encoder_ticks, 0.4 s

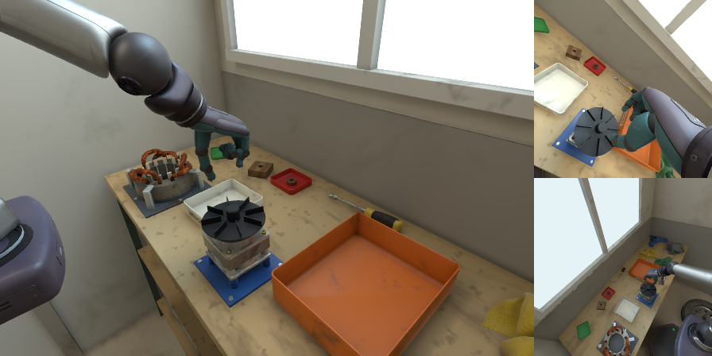R joints 44 5 13 117 39 32 -63, 454 -143 1089, 1 1 -100, 100 6 1, 32, tips 15 14 124, 15 79 125, 6 43 74, -10 40 66, -22 39 60. Torso joints 715. Base. Camera 214 -590 1360, 52 69 -51, 78 -62 -5
2544,2100,2198,3384,2491,2412,1334,32,15,14,124,15,79,125,6,43,74,-10,40,66,-22,39,60,715,0,0,2048

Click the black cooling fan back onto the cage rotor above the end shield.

done
